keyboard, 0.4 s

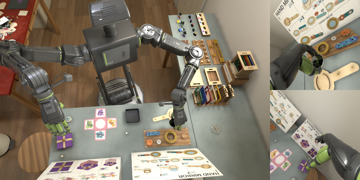R -293 719 204, 0 100 1, 33 1 -94, 96, tips 15 -12 123, 21 106 124, 4 106 125, -13 107 122, -28 104 102. L 261 1062 280, 0 100 0, -23 0 97, 52, tips 15 -11 124, 24 -78 126, 6 -77 125, -10 -43 56, -22 -42 51. Base. Camera 1940, 1 90 43, 100 -1 0

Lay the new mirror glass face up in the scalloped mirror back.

L> d8 r4 w31 x14
